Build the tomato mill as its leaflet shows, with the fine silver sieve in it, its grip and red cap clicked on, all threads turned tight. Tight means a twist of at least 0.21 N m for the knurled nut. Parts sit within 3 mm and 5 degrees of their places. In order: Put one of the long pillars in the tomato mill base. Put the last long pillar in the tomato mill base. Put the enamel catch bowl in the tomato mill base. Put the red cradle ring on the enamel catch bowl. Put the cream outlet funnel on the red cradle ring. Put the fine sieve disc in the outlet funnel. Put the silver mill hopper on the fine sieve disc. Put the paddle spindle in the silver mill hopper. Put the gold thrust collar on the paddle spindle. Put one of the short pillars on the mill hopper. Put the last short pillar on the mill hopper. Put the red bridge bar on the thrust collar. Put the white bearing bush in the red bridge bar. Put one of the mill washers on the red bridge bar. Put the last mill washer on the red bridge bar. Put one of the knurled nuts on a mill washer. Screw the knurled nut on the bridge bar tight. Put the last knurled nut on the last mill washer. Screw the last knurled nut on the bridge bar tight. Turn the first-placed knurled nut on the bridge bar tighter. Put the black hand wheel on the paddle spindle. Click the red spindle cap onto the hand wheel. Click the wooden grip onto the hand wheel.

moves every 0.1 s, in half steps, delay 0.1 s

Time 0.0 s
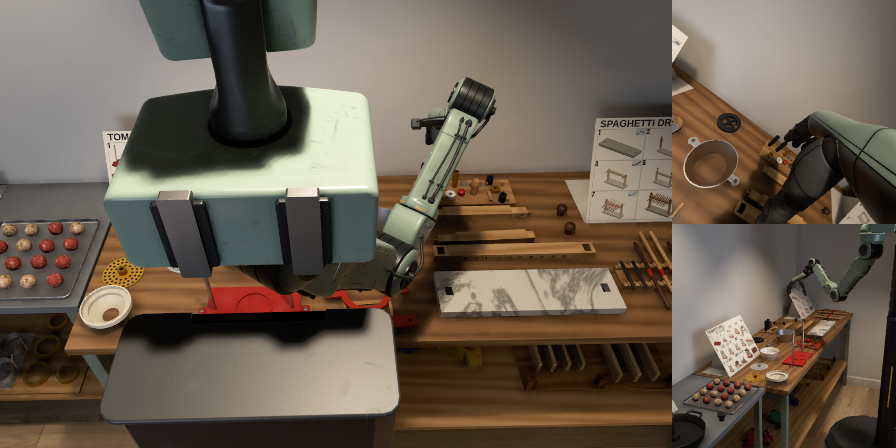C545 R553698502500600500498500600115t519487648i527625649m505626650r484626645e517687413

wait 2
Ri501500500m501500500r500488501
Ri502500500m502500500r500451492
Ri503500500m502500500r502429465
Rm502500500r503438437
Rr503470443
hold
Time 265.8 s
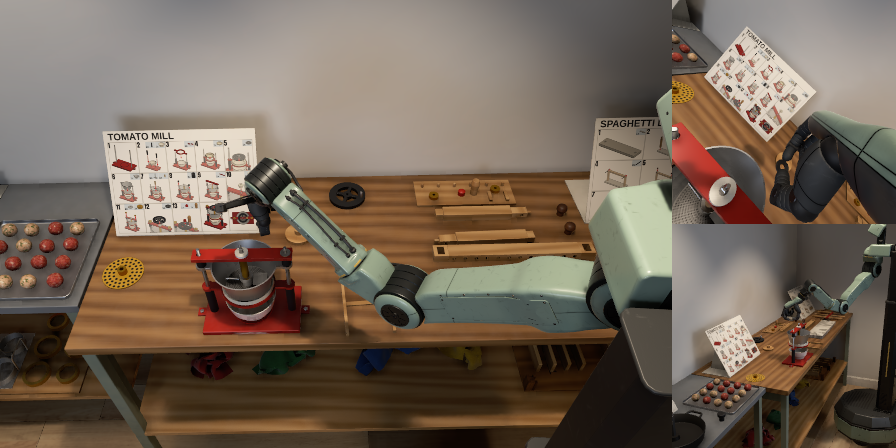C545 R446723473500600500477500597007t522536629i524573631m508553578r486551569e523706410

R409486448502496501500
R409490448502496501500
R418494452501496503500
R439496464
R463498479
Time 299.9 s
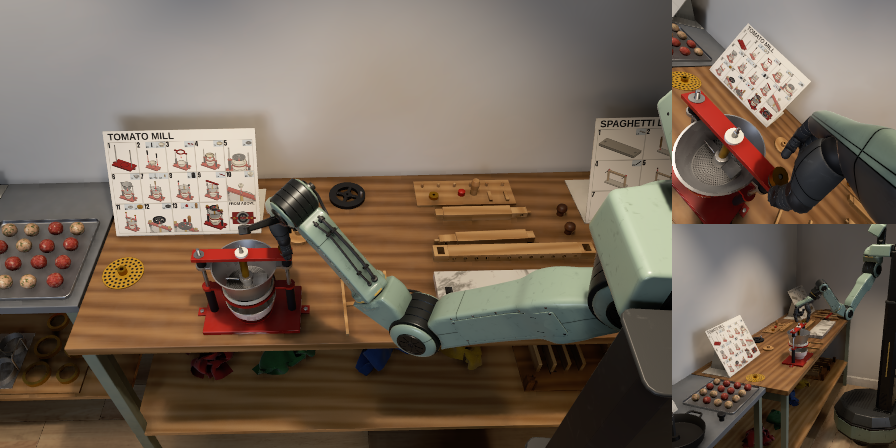C545 R462725461500600500477500597031t518519649i520588650m508552589r487549579e534722404

R476500523t503504500
R488500530t501504500
R499498534t500506500
R511500532t498506499
R521500528t496507499
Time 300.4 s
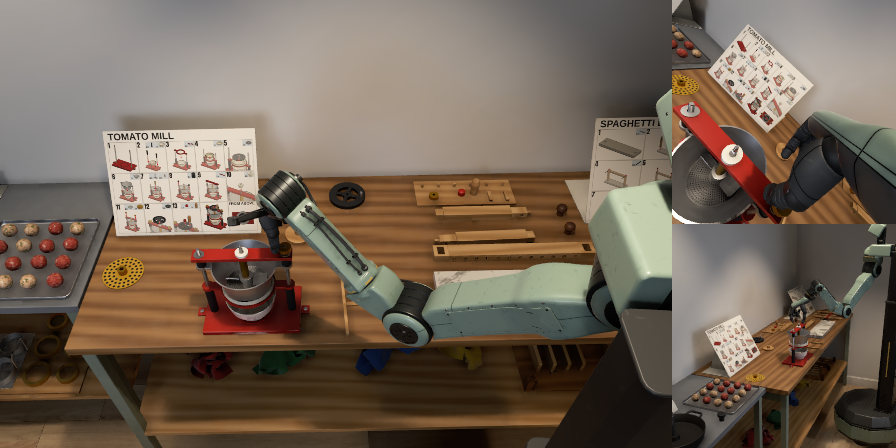C545 R459725469500600500478500597028t525522649i520588650m508552589r487549579e532718408

R531500519t493505499
R537500504t492501500
R537502489t492498500
R529502475t494495501
R518502466t496493501
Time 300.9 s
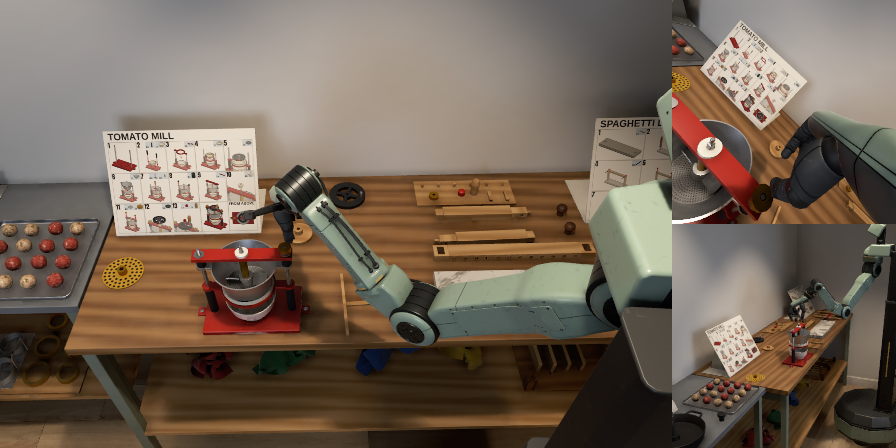C545 R467724470499600500478500598019t518532648i520588650m508552589r487549579e535721409

R504502463t499491501
R491502464t502491501
R480502468t504493501
R473502482t505496501
R467500495t506499500
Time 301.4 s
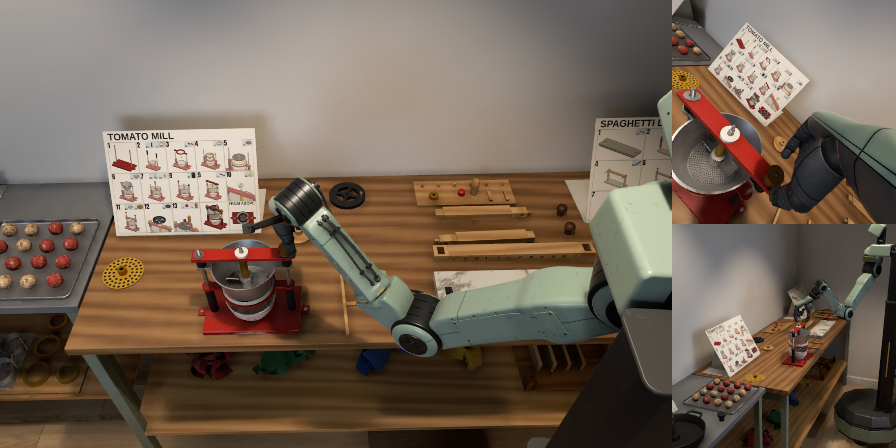C545 R464725461500600500477500597030t516521649i520588650m508552589r487549579e535723404

R472500510t504501500
R478498523t503503500
R488500530t501504500
R497498535t499507499
R510500534t498508499
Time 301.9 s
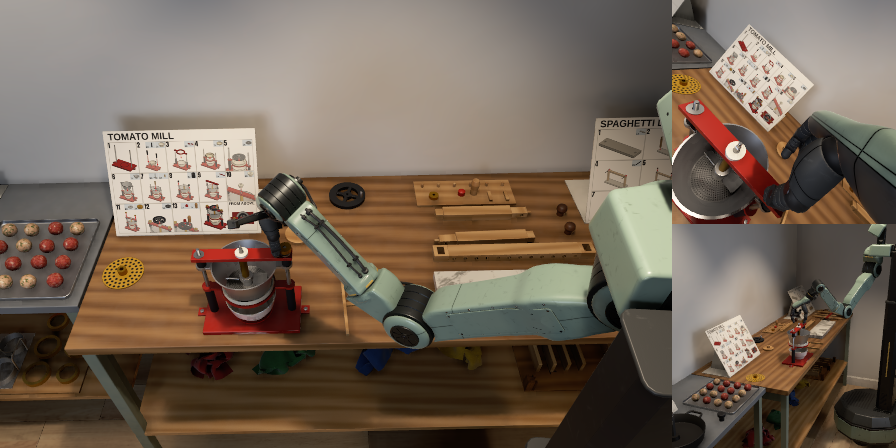C545 R459725467500600500478500597031t523519649i520588650m508552589r487549579e532718407

R523500529t496508499
R532500517t493506499
R537500504
R535502488t493498500
R527502476t495495501
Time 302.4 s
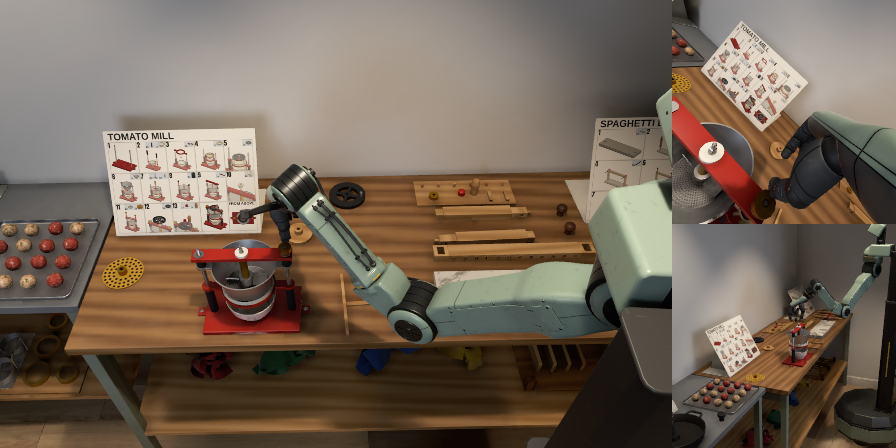C545 R465724471499600500478500598019t520532647i520588650m508552589r487549579e534720409

R515502467t497493501
R504502463t500493501
R493500465t502492501
R480500470t504493501
R471500482t505495501
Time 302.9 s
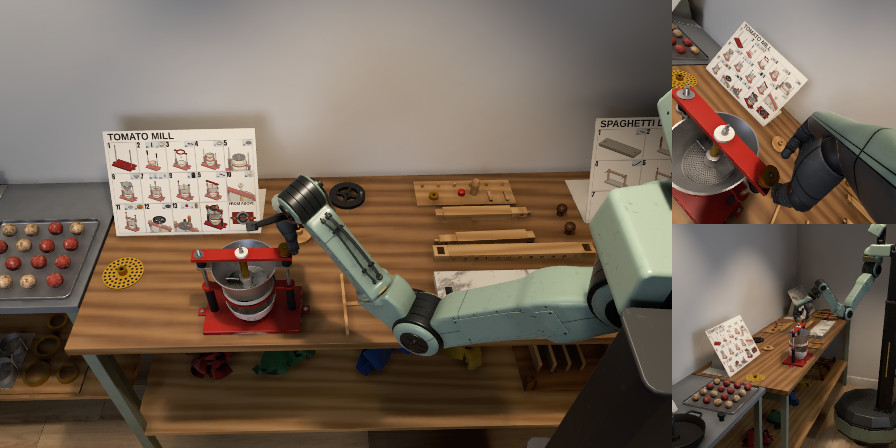C545 R466725462499600500477500597028t514523648i520588650m508552589r487549579e536724405

R465500495t506498501
R470500510t504500500
R478500523t504502500
R487500532t501504500
R497498535t499506499
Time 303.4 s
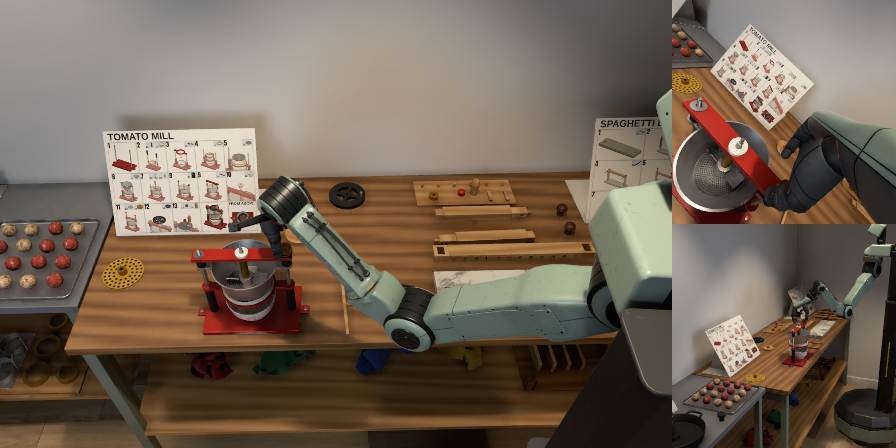C545 R459725465500600500478500597031t523519649i520588650m508552589r487549579e532719406

R504500527t497507499
R505500515t496507499
Rt494505499
hold
Rt494501500
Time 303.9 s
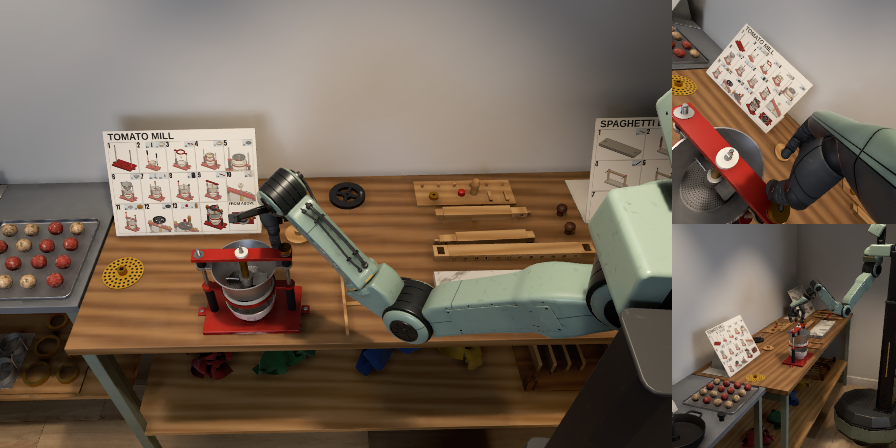C545 R459725469500600500478500598024t522527648i520588650m508552589r487549579e532718408

Rt494499500
R509498504
R521500513t495498500
R529500514t494497500
R535500503t494495500
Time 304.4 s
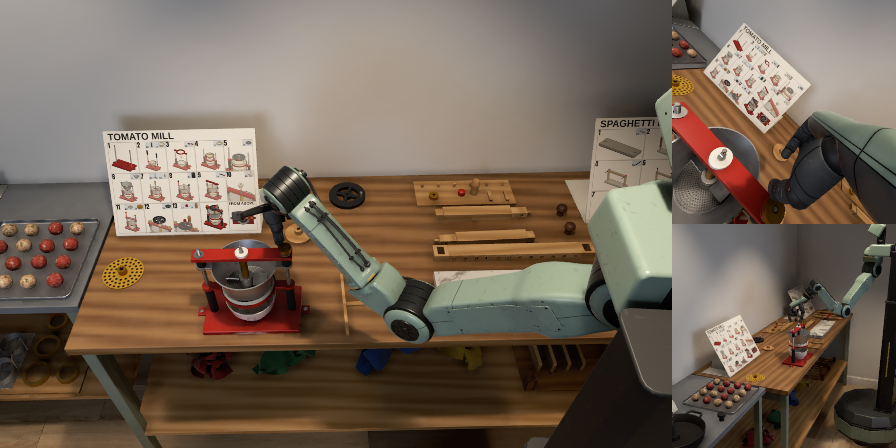C545 R462724471499600500478500598021t519529648i520588650m508552589r487549579e533719409

R534502490t496494500
R529502477t498493501
R517500468t500492501
R504500463t502494501
R492500467
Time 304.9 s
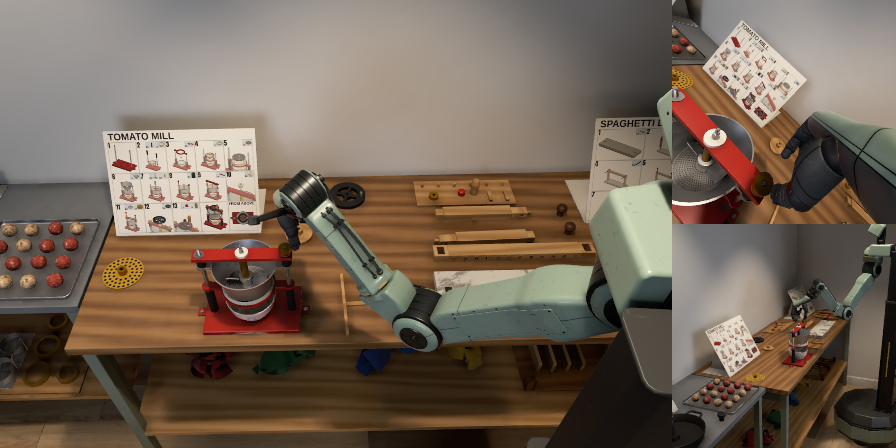C545 R468725467499600500478500597027t514524648i520588650m508552589r487549579e537723407

R482502471t504498500
R474500483t504500500
R469500496t503503500
R470500510t502504500
R477498521t501505500
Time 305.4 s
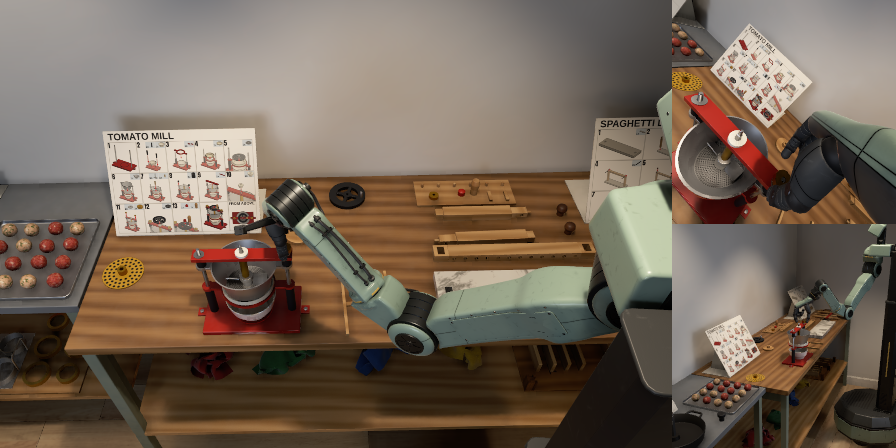C545 R461725462500600500477500597030t519521649i520588650m508552589r487549579e533721405

R485498531t501505500
R496498537t500507500
R509500536t499508499
R522500531t497507499
R531500519t495504499
